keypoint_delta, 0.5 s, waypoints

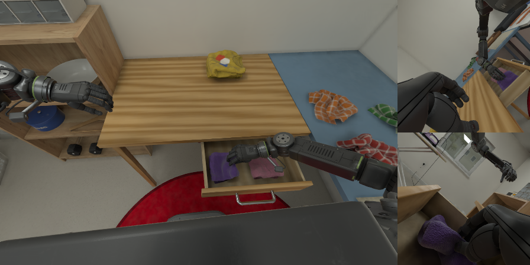R 137 595 234, -46 89 -3, -88 -46 -6, 1, tips 12 35 104, 20 47 106, 3 49 107, -11 41 103, -23 41 92. L -283 350 303, 42 90 13, -90 43 -4, 31, tips 13 -18 104, 18 -61 105, 3 -61 105, -11 -61 102, -23 -63 91. Base. Head -6 57. Camera 1333, 0 84 54, 100 0 0

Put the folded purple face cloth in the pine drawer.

R507508501510504501517510501t505527485i496481491m501488495r500499499l500500500 L500500500504498500496502500t500500500i500500500m500500500r500501500l500500500 B500500500 E500499
